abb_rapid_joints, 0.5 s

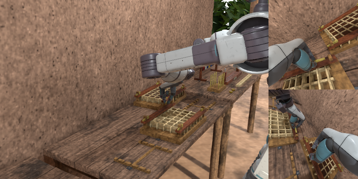R joints 76 80 -76 98 106 -46 -39, 623 -476 224, 1 0 -100, 70 72 1, 11, tips 21 36 153, 23 81 154, 9 54 92. L joints 87 3 -104 91 34 -87 107, 621 -232 117, 3 1 -100, -99 -15 -3, 0, tips 21 -46 152, 25 -69 154, 9 -55 79. Torso joints 541. Base. Camera -194 1380 754, 53 -80 -30, -83 -55 0
T_ROB_R: MoveAbsJ [75.6,79.9,-76.2,98.1,106.2,-45.6,-39.0], vmax, fine, tool0;
T_ROB_R: g_MoveTo 11.0;
T_ROB_R: Set_thumb [21.4,36.0,152.9];
T_ROB_R: Set_index [23.1,80.5,154.2];
T_ROB_R: Set_middle [8.8,54.2,92.4];
T_ROB_L: MoveAbsJ [86.6,2.6,-103.8,91.5,34.5,-86.8,107.3], vmax, fine, tool0;
T_ROB_L: g_MoveTo 0.0;
T_ROB_L: Set_thumb [21.3,-46.3,152.4];
T_ROB_L: Set_index [24.5,-68.9,154.4];
T_ROB_L: Set_middle [8.8,-55.3,78.9];
Set_torso [540.7];
Set_base [0.0,0.0,0.0];

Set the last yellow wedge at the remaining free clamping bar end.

T_ROB_R: MoveAbsJ [75.6,79.9,-76.2,98.2,106.1,-45.6,-38.9], vmax, fine, tool0;
T_ROB_R: Set_thumb [21.5,36.5,152.9];
T_ROB_R: Set_index [23.1,80.3,154.2];
T_ROB_R: Set_middle [8.8,54.3,92.6];
T_ROB_L: MoveAbsJ [85.4,1.0,-104.1,89.5,33.7,-87.7,108.5], vmax, fine, tool0;
T_ROB_L: Set_thumb [23.1,-58.2,148.4];
T_ROB_L: Set_index [26.5,-56.5,149.8];
T_ROB_L: Set_middle [8.8,-55.3,78.7];
Set_base [0.0,0.1,0.0];
